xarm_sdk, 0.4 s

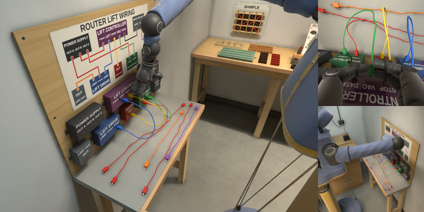R 783 -102 215, 28 -6 -96, 4 100 -6, 5, tips 0 -14 160, 15 11 161, -15 16 162. Base. Camera 335 681 768, 33 -74 -58, -91 -40 0
arm.set_servo_cartesian([782.7, -102.3, 215.4, -176.6, 16.2, 178.9])
arm.set_gripper_position(30)
arm.move_thumb(0.0, -14.0, 159.6)
arm.move_index(15.2, 11.2, 161.1)
arm.move_middle(-15.2, 16.3, 161.9)
base.move(0.0, 0.0, 0.0)

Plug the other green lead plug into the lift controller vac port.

arm.set_servo_cartesian([797.7, -103.9, 216.0, -176.8, 18.8, 179.4])
arm.set_gripper_position(0)
arm.move_thumb(0.0, 7.9, 143.7)
arm.move_index(15.2, -6.9, 149.1)
arm.move_middle(-15.2, -5.9, 148.9)
